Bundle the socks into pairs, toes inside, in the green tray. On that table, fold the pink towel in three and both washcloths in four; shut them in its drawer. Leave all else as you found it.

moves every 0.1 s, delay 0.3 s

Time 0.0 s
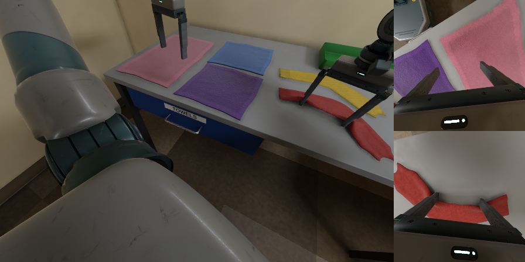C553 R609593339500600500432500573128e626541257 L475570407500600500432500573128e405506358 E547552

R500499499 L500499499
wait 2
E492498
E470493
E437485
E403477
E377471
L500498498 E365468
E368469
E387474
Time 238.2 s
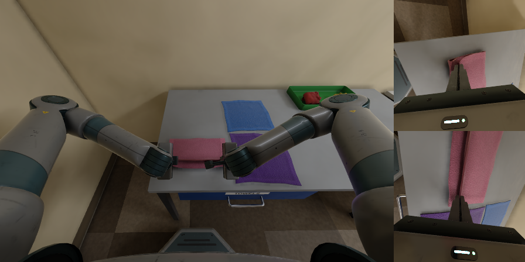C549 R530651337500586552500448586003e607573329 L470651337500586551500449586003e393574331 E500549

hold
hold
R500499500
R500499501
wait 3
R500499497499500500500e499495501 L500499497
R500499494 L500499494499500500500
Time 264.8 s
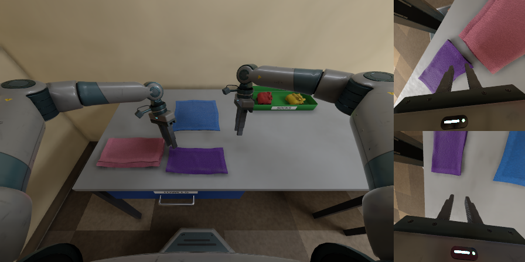C549 R553634365499595469501531595035e615555326 L469643350521593468422535552035e384559328 E500549

R546496504510500499500 L498501487507480507500
R548497504511500499500 L498501486507480507500
R550497503511500500500e533496470 L498501485507481507500
R552497503510500500500e533497468 L498501483507481507500
R554497502510500500500e532498466 L498501481507481507500
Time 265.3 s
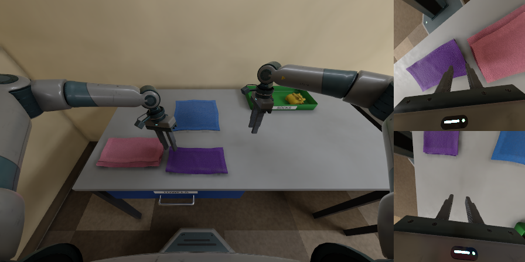C549 R571632367500599483501517599038e630553314 L469644346517597484407522530038e380554326 E500549

R552498502510500500503e529500467 L498501481507481506503
R537499501 L498501486505486504500
R519499500
R505499499501500499500
hold
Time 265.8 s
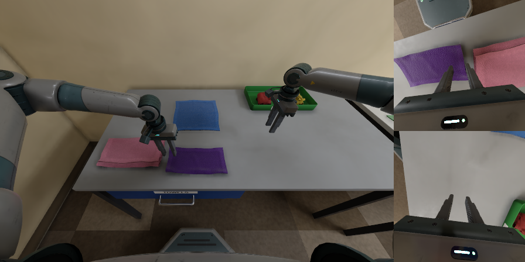C549 R593632369499600498501502600041e643552300 L468645339510599498401510505041e381552326 E500549

hold
hold
hold
hold
hold
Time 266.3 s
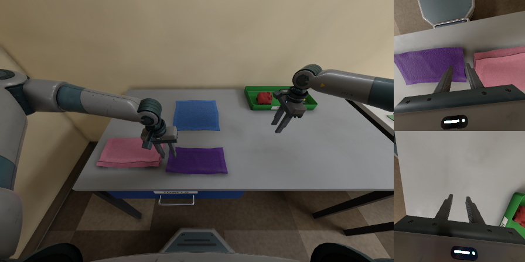C549 R597632369500600500501500600041e644552299 L468645338509600500400509501041e381552326 E500549

hold
hold
R498499500 L498500499
hold
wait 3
L500507501500500501500
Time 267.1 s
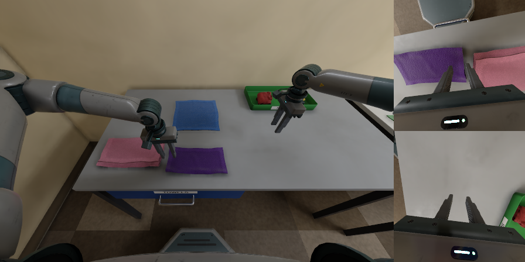C549 R596632369500600500501500600041e644552299 L467645338509600500400509501041e381553326 E500549

L500515503e506507504
L500520504e509510505
R499499499 L500519504
L500516503
L500513502
L500511501
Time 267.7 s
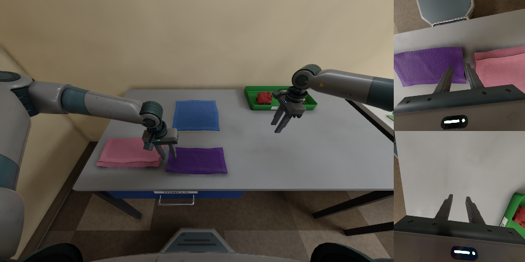C549 R596632369500600500501500600041e644552299 L467650339508600500400508501041e382555327 E500549

L499508500
L499506499
L499504499
L499503499
hold
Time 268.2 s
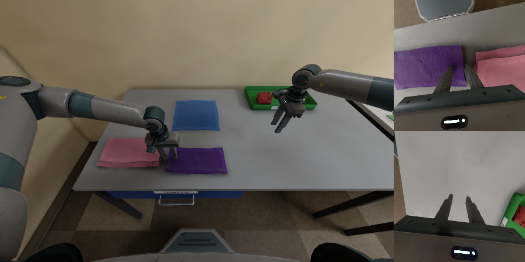C549 R596632369500600500501500600041e644552299 L468655340508600500400508501041e383558328 E500549

L499501499500500501500
hold
hold
hold
L500501499500500500494
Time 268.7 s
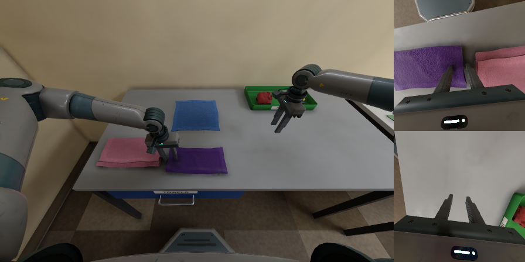C549 R596632369500600500501500600041e644552300 L468656340508600500400508501041e383559328 E500549

R499498499 L502501499500500499489
L502501499
L503501499500500498493
L503501499
L503501499500500498495
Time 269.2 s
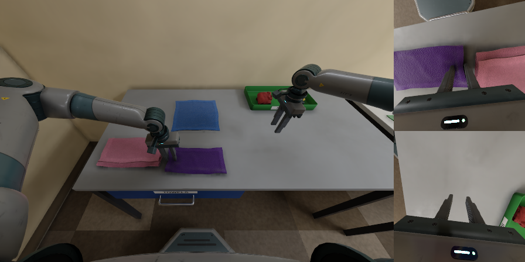C549 R596632369500600500501500600041e644552300 L468656340509600500400509501030e383559328 E500549

L503501499500500498500
L503502499500500497494
L504501499500500496500
L503501499500500496500
hold
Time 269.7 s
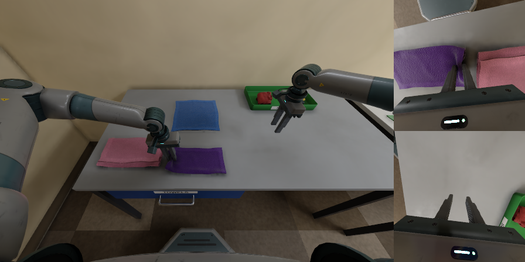C549 R596632369500600500501500600041e644552300 L470656340512599500401512501014e383560327 E500549

hold
L501501498
L501501498501500499493
L501501498500500499493
L500501499500500500495
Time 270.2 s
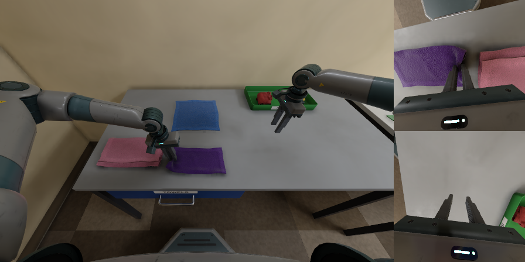C549 R596632369500600500501500600041e644552300 L470656340515599500401515501013e381560326 E500549

L499502499500500500500
hold
hold
hold
L500493499500500503500
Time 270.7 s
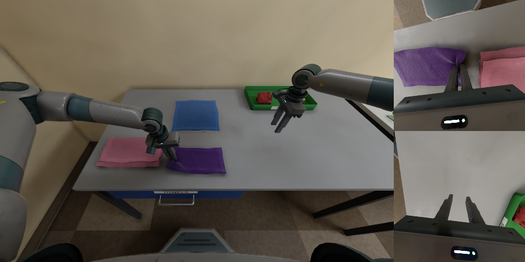C549 R596632369500600500501500600041e644552300 L471656340516599500401516501008e381561326 E500549

L501485498500500505500
L504477499500500507500
L507474499500500508500e523476515
L510473499500500508500
L513474498500500508500
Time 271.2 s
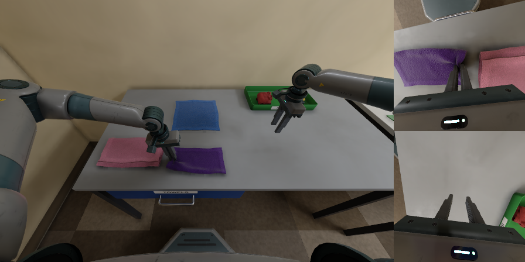C549 R596632369500600500501500600041e644552299 L471652340512599500401512501008e383558328 E500549

L515476499500500508500
L517478499500500507500
L519479499500500507500
L521481499500500507500
L523482498500500508500
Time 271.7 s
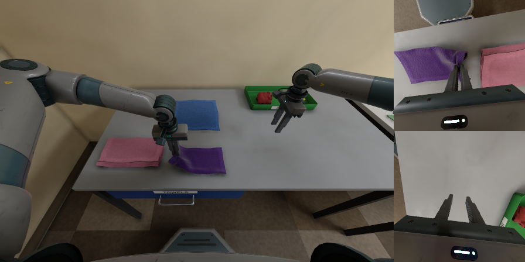C549 R596632369500600500501500600041e644552299 L477642340501600500400501501008e395548334 E500549

L525485498500500508500
L527487499500500507500
L527489499500500507500
L528491499500500507500
L529493499501500507500e548492507
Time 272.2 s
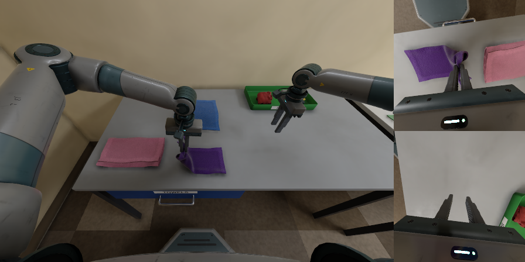C549 R596632369500600500501500600041e644552299 L487635340490600500400490501008e412542339 E500549

L529496499501500507500
L529498499501500507500
L528501498500500507500
L528503498500500507500
L527506499500500507500
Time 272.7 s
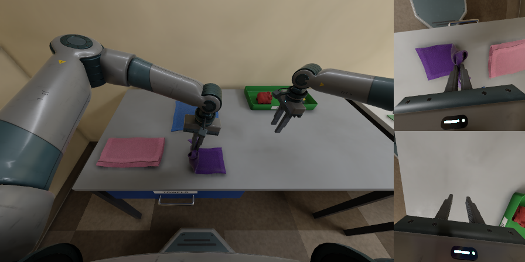C549 R596632369500600500501500600041e643552299 L499632339480598500402480501008e432540342 E500549

L526508499501501507500
L525510499501501507500
L523511498501500507500
L522513499500500507500
L520515499500500507500
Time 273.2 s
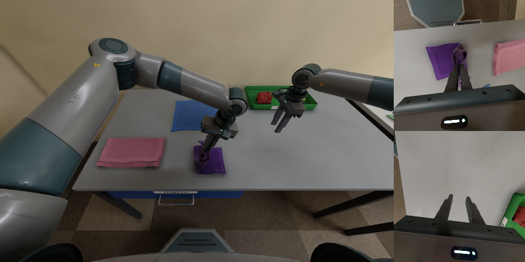C549 R596632369500600500501500600041e643552299 L511635339469595500405469501008e451543341 E500549

L517517499500500507500
L514518499501500507500
L512519499501500507500e533517491
L510520498501501507500e531517490
L506520499501500507500e530519490
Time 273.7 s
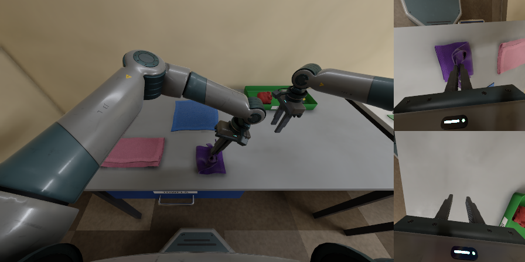C549 R596632369500600500501500600041e643552299 L519642339459591500409459501008e467549339 E500549

L504520499500500507500e526520490
L501514500
L500507499
hold
hold
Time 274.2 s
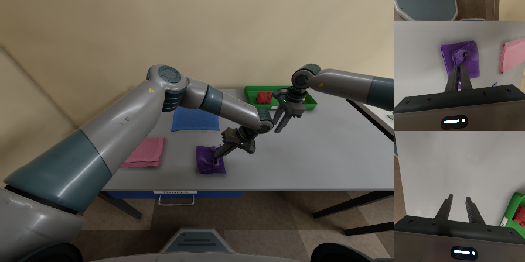C549 R595632369500600500501500600041e643552299 L522651339450587500413450501008e478556335 E500549

hold
hold
hold
L500499499500500500510
L500499499500500500513
L502498499
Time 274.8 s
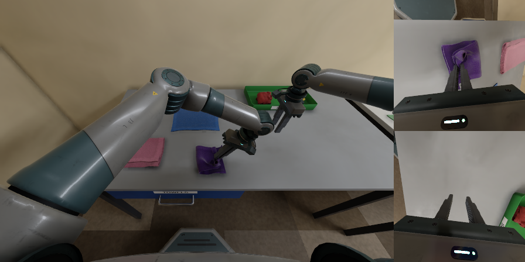C549 R595632369500600500501500600041e643552300 L522651339450587500413450501008e478557335 E500549

L503498499500500500510
L504497499
L505497499
L506497499501500497500
L507496499501500494500
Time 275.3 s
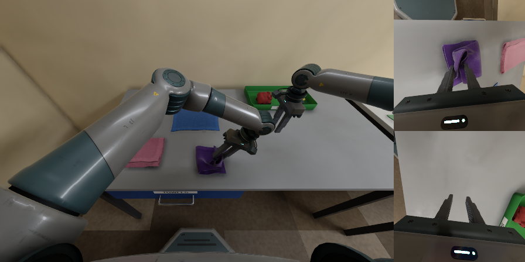C549 R595632369500600500501500600041e643552299 L524651339450587500413450501031e480557334 E500549

L509496499500500491500
L511495499500500490500
L513495499500500490500
L515494499500500490500
L516493499500500490500
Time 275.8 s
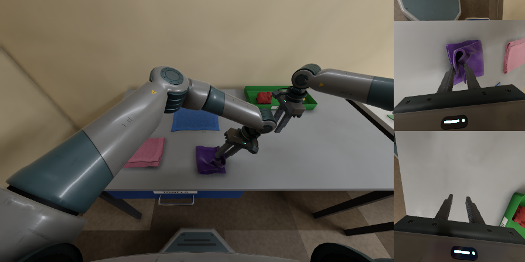C549 R595632369500600500501500600041e643552299 L527650339457590500410457501031e477556335 E500549

L517493499500500491500
L512494499500500494500
L506496499500500496500
L501498499
hold
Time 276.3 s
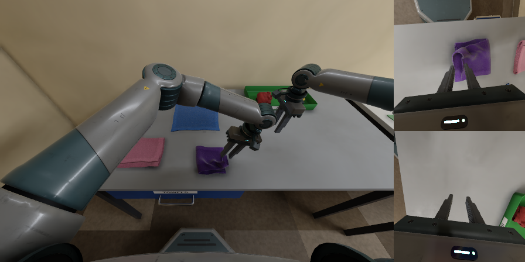C549 R595632369500600500501500600041e643552299 L534647339469595500405469501031e474554336 E500549

hold
L497495495500500497496
Re499501503 L496490491500500493492e483491505
L495488489500500491500
L495488488500500490496
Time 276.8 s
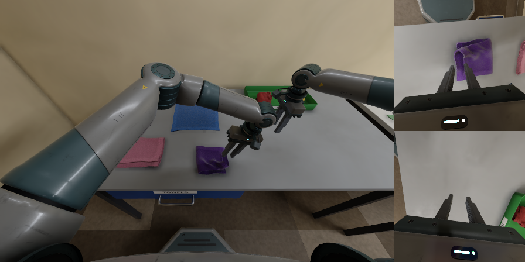C549 R595632369500600500501500600041e643552299 L535647339472596500404472501027e473554337 E500549

L495492489500500490500
L495494490500500489496
L496497491500500489500
L497498491500500490500
L497503492499500493500
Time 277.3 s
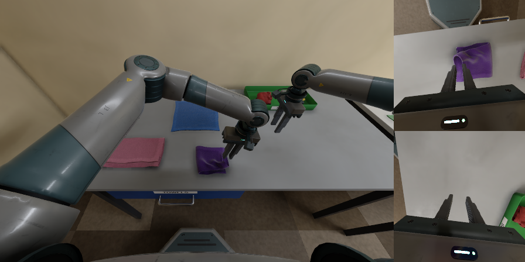C549 R595632369500600500501500600041e643552299 L533643335485599501401485501015e462550340 E500549

L497507493
L498512494
L498514494
L497514495
L496513494
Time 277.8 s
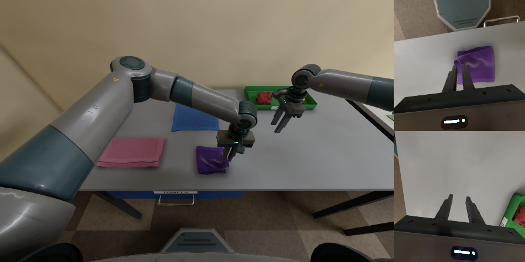C549 R596632369500600500501500600041e643552299 L532645332495600500400495501015e455553341 E500549

L496512493
L495511493
L495510493
L495508494e500503500
L496506495
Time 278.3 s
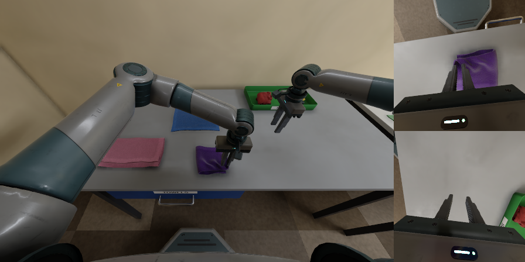C549 R596632369500600500501500600041e643552299 L531651329495600500400495501015e455557341 E500549

L497504496
hold
hold
L499499499500500499500
L498496499
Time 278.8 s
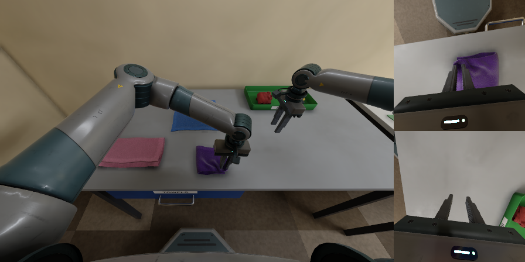C549 R596632369500600500501500600041e643552299 L530653328495600500400495501015e454557341 E500549

L498490500500500498500
L497485501500500497500
L496479502
L496474502500500497500
L495468502
